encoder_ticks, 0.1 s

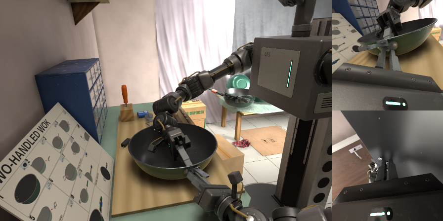R joints 68 -3 -76 54 -42 29 -36, 554 218 75, -19 93 -32, -11 -34 -93, 8. L joints 58 60 -101 90 26 41 -138, 550 247 61, 36 -93 2, -82 -32 -47, 12. Torso joints 597. Base. Camera 700 729 475, -15 -92 -36, -98 18 -5
2821,2009,1187,2657,1573,2375,1633,8,2711,2725,903,3078,2342,2509,477,12,597,0,0,2048

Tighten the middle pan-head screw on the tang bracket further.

2822,2009,1186,2656,1573,2374,1633,0,2720,2723,911,3066,2309,2534,544,12,597,0,0,2048
